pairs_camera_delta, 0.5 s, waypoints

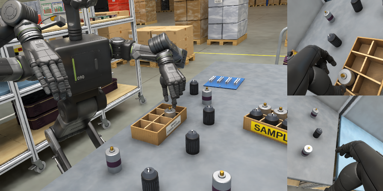R -237 -19 669, 9 93 36, 66 21 -72, 96, tips 15 -12 123, 21 106 124, 4 106 125, -13 107 122, -28 104 102. L 97 22 896, 8 93 36, -33 -31 89, 32, tips 15 -14 125, 15 -79 125, 7 -44 71, -10 -41 62, -22 -40 56. Base. Camera 456, -9 -93 -36

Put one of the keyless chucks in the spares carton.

R: position x=+0 y=+0 z=+0 rotation rx=-0.1 ry=+0.0 rz=+0.1 thumb thumb_x=+0 thumb_y=+0 thumb_z=+0 | L: position x=+88 y=-39 z=-15 rotation rx=+0.1 ry=+0.5 rz=+0.1 grip=+1 thumb thumb_x=+0 thumb_y=+1 thumb_z=+0 index index_x=+0 index_y=-1 index_z=+0 middle middle_x=+0 middle_y=+0 middle_z=+3 ring ring_x=+0 ring_y=+0 ring_z=+3 little little_x=+0 little_y=+0 little_z=+3 | base forward=+0 left=+0 turn_left=+0.0
